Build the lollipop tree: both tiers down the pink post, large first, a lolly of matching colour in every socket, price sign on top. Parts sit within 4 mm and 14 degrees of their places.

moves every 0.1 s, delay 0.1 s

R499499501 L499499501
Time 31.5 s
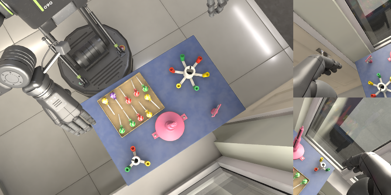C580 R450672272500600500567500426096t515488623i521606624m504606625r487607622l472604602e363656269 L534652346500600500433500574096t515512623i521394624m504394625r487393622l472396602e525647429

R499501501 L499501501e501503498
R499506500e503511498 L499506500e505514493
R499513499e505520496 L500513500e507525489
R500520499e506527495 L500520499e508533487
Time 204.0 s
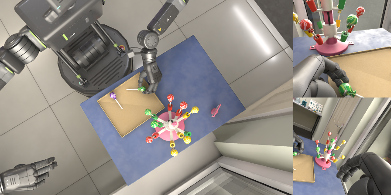C580 R416706230538589525590458512034t515522625i523571626m506571626r490540566l479539559e335707268 L494765306461581457436510577022t515473624i524436626m507436625r490460563l479461557e542719411

Lt502487497i499508498
Lt502486497r500500497l500500498
Lr500499497l500500498
L500494501l500500498
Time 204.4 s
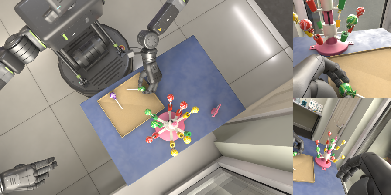C580 R416706230538589524590458512034t515522625i523571626m506571626r490540566l479539559e335707268 L494765306461581457436510577021t515473624i524436626m506436625r490460559l479460554e541719411

L500487501t502485496i498508497r500499498l500499498
L505477501500501499500e499483505
L514468501499503496500t502484496m500506498r500499498e497475511
L528467502499506493500i499509498l500499499e496478519
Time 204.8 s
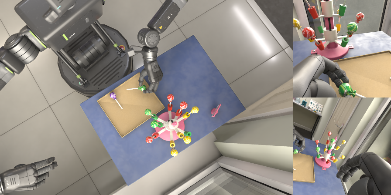C580 R416706230538589525590458512034t515522625i523571626m506571626r490540566l479539559e335708268 L496759306462582457437511577021t515473624i524436625m506436625r490459557l479459552e541716411

L542473502499508490500e496484524
L550479502498510488500t501484495r499498499e496488525
L552478500497511487500t501483495i498510497
L549476497496511486500
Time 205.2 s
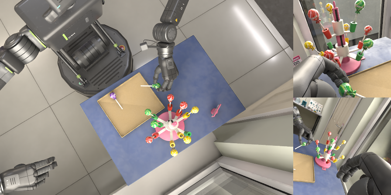C580 R416706230538589524590458512034t515522625i523571626m506571626r490540566l479539559e335707268 L516748306470586460452523585021t515472624i524436626m506436625r490457556l478458551e539707422

L545474494494511486500
L539473491491511486500
L534471488489510486500
L528472484489510486500
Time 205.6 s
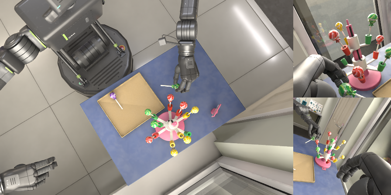C580 R416706230538589524590458512034t515522625i523571626m506571626r490540566l479539559e335707268 L533737301480586454470540587021t515472624i524436626m506436625r490457556l478458551e539707424

L524474478489510486500
L522478469489509486500
L520483460490509485500
L517489454491508485500e502513454
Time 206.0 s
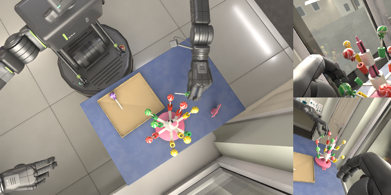C580 R416706230538589524590458512034t515522625i523571626m506571626r490540566l479539559e335707268 L541728291488582444488554583021t515472624i524436626m506436625r490457556l478458551e540710417

L513494450493507486500
L511497448494506487500
L510499447494506487500
L510500449494505487500
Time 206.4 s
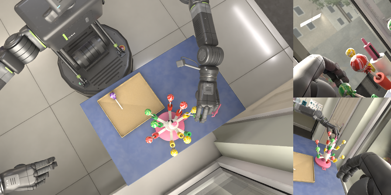C580 R416706230538589524590458512034t515522625i523571626m506571626r490540566l479539559e335707268 L547726269497578438508562578021t515472624i524436626m506436625r490457556l478458551e540716396

L509501453495505488500
L504505466496504490500
L498511485496503492500
L497511499497502495500
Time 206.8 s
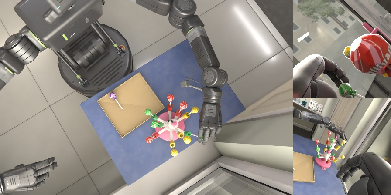C580 R416706230538589525590458512034t515522625i523571626m506571626r490540566l479539559e335707268 L550729251504574432524565572021t515472624i524436626m506436625r490457556l478458551e532725373

hold
L499500502
hold
hold
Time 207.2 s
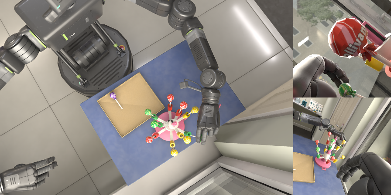C580 R416706230538589524590458512034t515522625i523571626m506571626r490540566l479539559e335707268 L549730252505573431525565571021t515472624i524436626m506436625r490457556l478458551e532726374

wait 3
L500498503
hold
L500498502
hold
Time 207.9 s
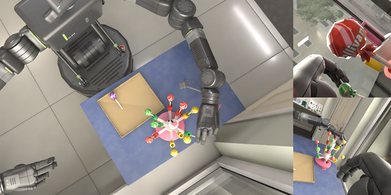C580 R416706230538589524590458512034t515522625i523571626m506571626r490540566l479539559e335707268 L549730252505573432525565571021t515472624i524436626m506436625r490457556l478458551e532726374

hold
L499500502e501496500
L499501503e501498501
L499503504
L498503504
